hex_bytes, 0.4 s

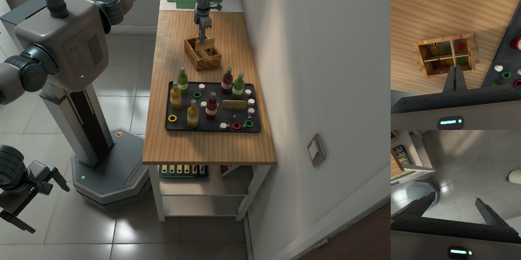R -403 790 288, 0 100 0, -45 0 -90, 128. L 68 931 1313, 0 100 0, 38 0 -92, 3. Base. Camera 1941, 3 80 59, 100 -4 0

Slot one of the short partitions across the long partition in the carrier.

8008008008008008000007FE8039BB800800800FFF800800800
